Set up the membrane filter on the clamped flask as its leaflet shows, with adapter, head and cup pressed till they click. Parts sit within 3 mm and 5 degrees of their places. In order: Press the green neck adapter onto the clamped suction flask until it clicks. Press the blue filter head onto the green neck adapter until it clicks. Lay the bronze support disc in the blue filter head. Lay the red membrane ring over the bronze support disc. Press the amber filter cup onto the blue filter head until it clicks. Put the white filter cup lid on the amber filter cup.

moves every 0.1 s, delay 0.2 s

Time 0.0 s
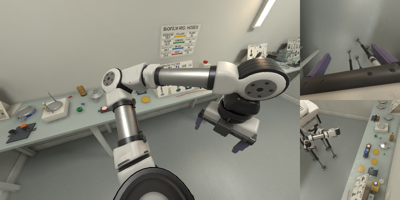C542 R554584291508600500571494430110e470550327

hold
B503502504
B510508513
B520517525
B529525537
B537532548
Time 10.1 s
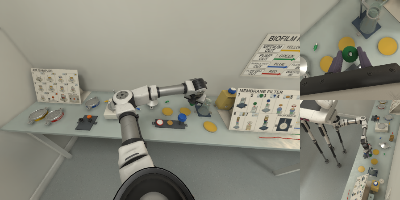C542 R576621376528587542584499445039e471578332

R545491503
R534494504501501500500
R521497504
R509499503
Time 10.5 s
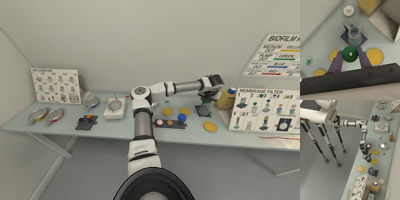C542 R597617377531586540580499440039e489575336

hold
hold
hold
R508500507
R516500516
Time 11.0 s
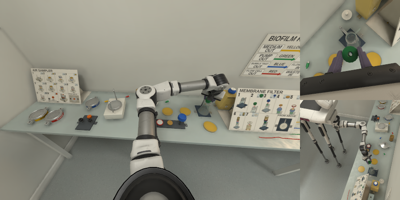C542 R601617378531586541579500439039e495575336

R521504521
R521507522
R516509516
R510510510
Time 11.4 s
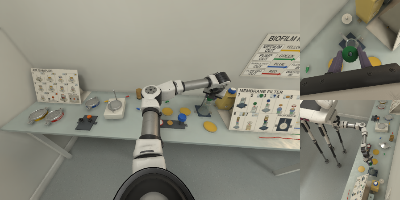C542 R606617384531586540579500439039e502575337

R504511505
R501510501
R500509500
R500508500
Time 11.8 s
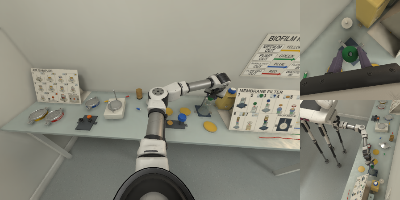C542 R611622389531586540579500439039e509577336

R500507500
R500507500
hold
hold
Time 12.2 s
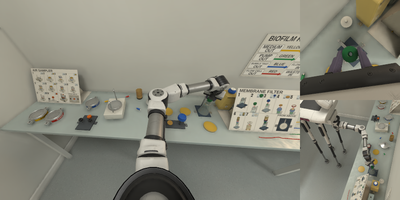C542 R611625389531586541580500439039e508579336

hold
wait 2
R500504500
R501508501499501500500
R501509501
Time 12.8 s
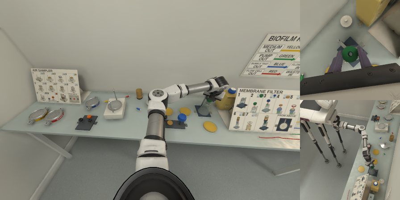C542 R611626389531586541580500439039e508580336

R501512502
R502515502499500501500
R502516502
hold
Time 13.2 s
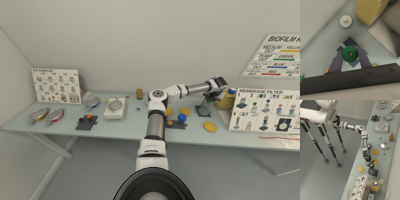C542 R612627390532586540579499439039e509581337

R502516502
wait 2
R501510501
R500504501500500500500
R500500500
R500497499
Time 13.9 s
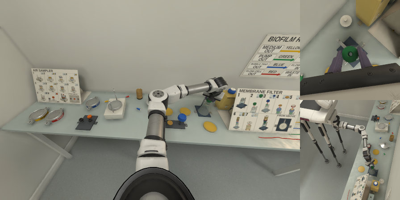C542 R612627390532586540579499439039e509581337

R500497499501500500500
hold
hold
R500497499501500500524
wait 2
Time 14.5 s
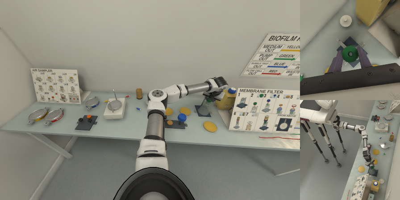C542 R611627389532586540579499439039e508580336

hold
hold
hold
hold
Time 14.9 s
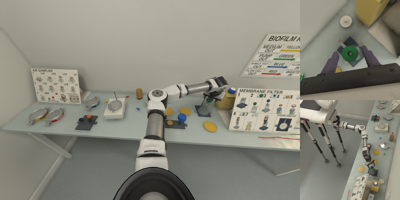C542 R611626389532586541579500439063e508580336

hold
R496491495
R490483489500500500511
R479478482500498500500
R469479477499497500500
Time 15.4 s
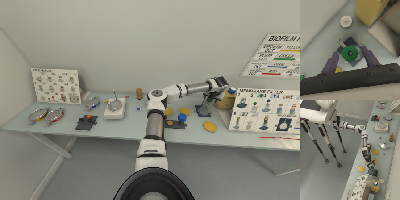C542 R611625388532586541579500439063e507579336

R461485476499496500500
R456494476499495500500
R454500476499495501500
R453504477499494501500
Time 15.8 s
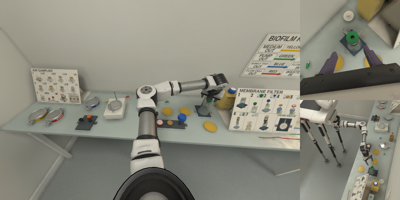C542 R599617379530586542581499442074e494575336

R453507477500494500500
R452509478500494500500
R453512478499495501500
R455516479499495501500
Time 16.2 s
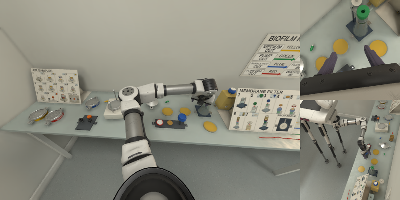C542 R579618369527586544586500449074e474574333

R461522483
R470525487499498500500
R482523492
R493517496500499501500
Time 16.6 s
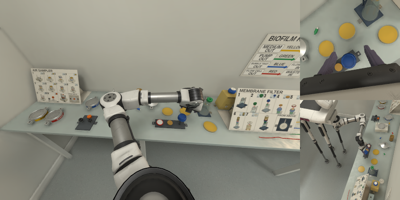C542 R560624360524586546589500454074e457578326

R498510499
R500503500
hold
hold
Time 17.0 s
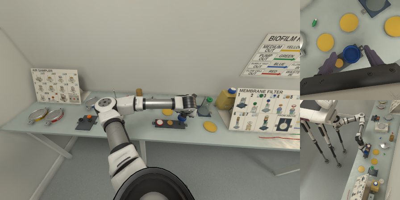C542 R555631358522586546590500456074e453581323

R499506500
R499512500
R499513500
R499511500
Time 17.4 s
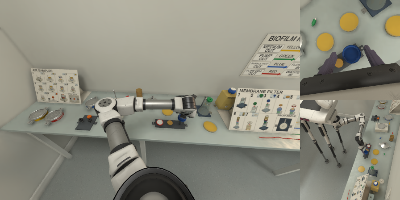C542 R555633358522586546590500456074e453582323

R499508500
R500504500
R500502500
hold
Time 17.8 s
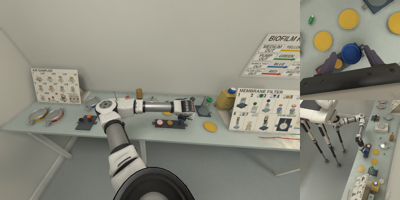C542 R555637358522586546590500456074e453584323

R500500500
R500500500500500500460
R500500500500500500460
R500500500500500500460
R500500500500500500460
R500500500500500500460
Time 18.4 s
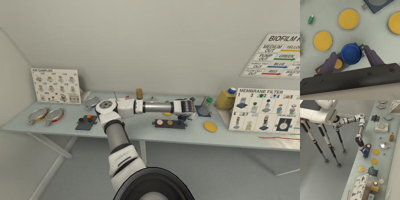C542 R555638358522586546590500456073e453585323

R500500500500500500490
R500500500500500500490
R500500500500500500490
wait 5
R500489500
R501477500
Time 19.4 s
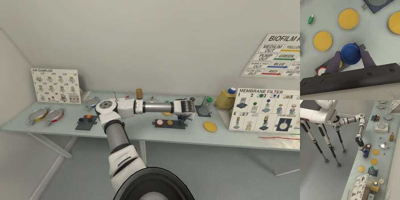C542 R555638358522586546590500456050e453585323

R502463500
R505455501500501500500
R515454505500503499500
R527459510499504499500
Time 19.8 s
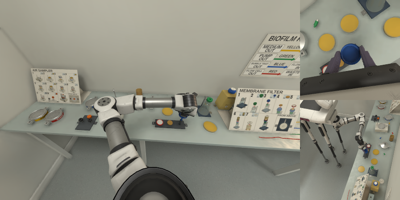C542 R555626358522586546590501456050e453580323

R537467513500505500500
R542473515500506500500
R545477516501507500500
R546479517501507500500
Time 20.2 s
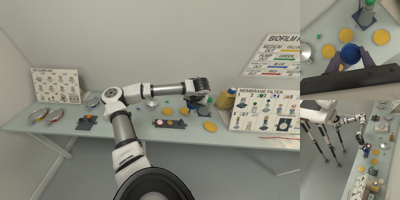C542 R568610362525586544586500450050e462571328

R546482517501506499500
R545483518500506499500
R541486518500505500500
R536490517501503500500
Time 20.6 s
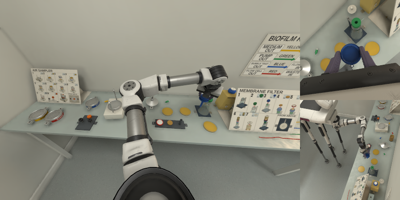C542 R587602370530586541581500442050e480566334

R526495514
R516498510
R507499505
hold
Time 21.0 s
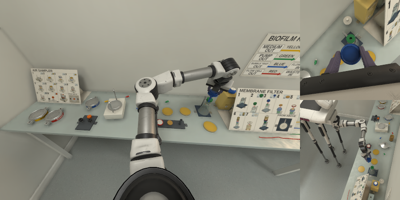C542 R601598376531586540579500439050e496564335

hold
hold
R506500509
R514501518
R519503523
